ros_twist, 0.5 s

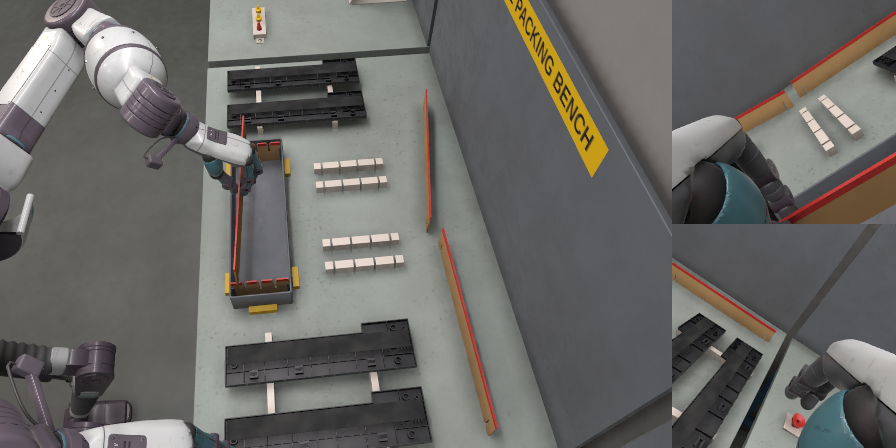R 559 -332 301, 0 0 -100, 100 0 0, 119, tips 21 -14 152, 30 130 154, 6 130 155. L 624 249 148, 6 0 -100, -100 0 -6, 0, tips 22 -48 153, 30 -66 155, 6 -68 154. Base. Camera 749 -494 1048, 6 57 -82, 99 -11 0

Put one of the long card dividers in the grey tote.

right_twist: {linear: {x: 0.000, y: 0.000, z: 0.000}, angular: {x: 0.00, y: 0.00, z: 0.00}}
right_gripper: {position: 0.119}
right_thumb: {thumb_x: 0.000, thumb_y: 0.000, thumb_z: 0.000}
right_index: {index_x: 0.000, index_y: 0.000, index_z: 0.000}
right_middle: {middle_x: 0.000, middle_y: 0.000, middle_z: 0.000}
left_twist: {linear: {x: -0.003, y: 0.001, z: -0.060}, angular: {x: 0.05, y: -0.07, z: 0.08}}
left_gripper: {position: 0.000}
left_thumb: {thumb_x: 0.002, thumb_y: 0.000, thumb_z: -0.001}
left_index: {index_x: 0.000, index_y: 0.000, index_z: 0.000}
left_middle: {middle_x: 0.000, middle_y: 0.000, middle_z: 0.000}
cmd_vel: {linear: {x: 0.000, y: 0.000}, angular: {z: 0.000}}
